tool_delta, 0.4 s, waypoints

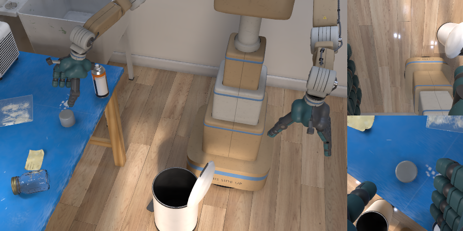R -442 1146 1205, -36 92 -15, -37 1 93, 93, tips 0 -61 180, 43 58 183, 14 58 183, -14 58 183, -43 58 183. L 440 1066 891, 0 100 0, -97 0 23, 156, tips 0 97 180, 43 -93 183, 14 -93 183, -14 -93 183, -43 -93 183. Camera 2086, 0 73 68, 100 0 0

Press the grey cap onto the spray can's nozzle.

R490500523499500502501t500500500i500501500m500501500r500501500l500501500 L500500525500500500500
